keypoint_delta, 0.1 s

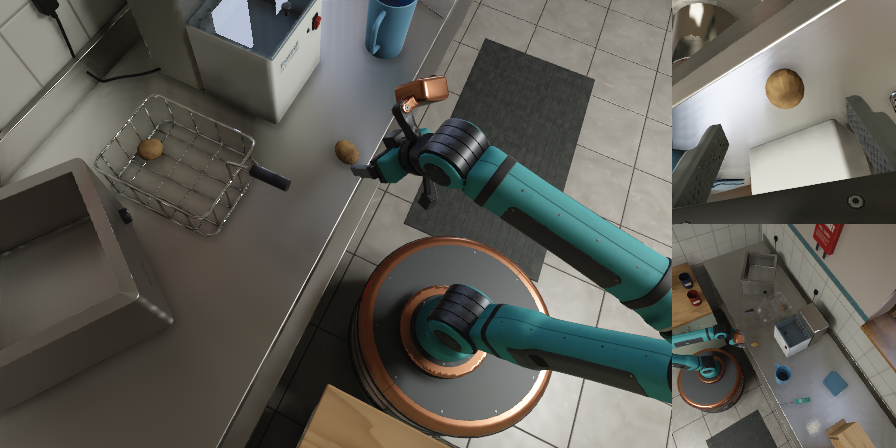R 122 745 471, -40 79 46, -76 0 -65, 90. Camera 1744, 5 92 40, 100 -6 0

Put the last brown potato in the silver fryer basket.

R499502501
